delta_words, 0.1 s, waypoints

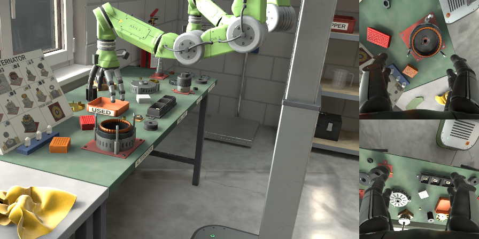R 85 370 1816, 0 100 0, -10 0 -99, 126, tips 18 -74 147, 18 74 147, -18 74 147, -18 -74 147. L -222 416 1304, 0 100 0, 66 0 -75, 126, tips 18 74 146, 18 -74 147, -18 -74 146, -18 74 147. Base. Camera 614, 3 36 93, 100 -8 0

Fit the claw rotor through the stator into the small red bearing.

R near 1 tipaway 0 L near 1 tipaway 0t500500500i500500500m500500500r500500500 B519468501
